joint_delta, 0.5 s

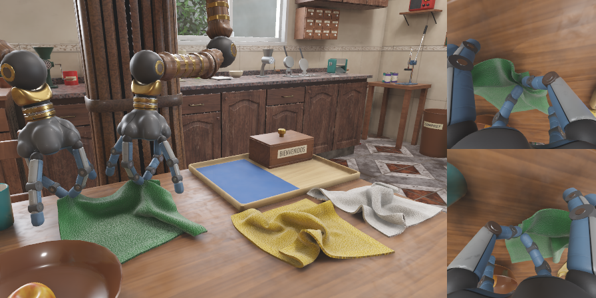R joints 90 54 -136 108 39 -58 -14, 419 -301 72, 10 15 -98, 53 83 18, 2, tips 0 -12 174, 115 0 177, 0 10 173, -116 0 177. L joints 44 9 -100 93 9 -81 -1, 419 -130 72, 10 -15 -98, -53 83 -18, 6, tips 0 15 175, 115 0 177, -2 -11 174, -116 0 177. Torso joints 608. Base. Camera 1167 -307 389, -83 47 -30, 49 87 0

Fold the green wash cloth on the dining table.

R527500458501473523507498t500504498i501500500m500493496r500500500 L550534386503516524563494t500495497i500500500m502508495r501500500 B500500500
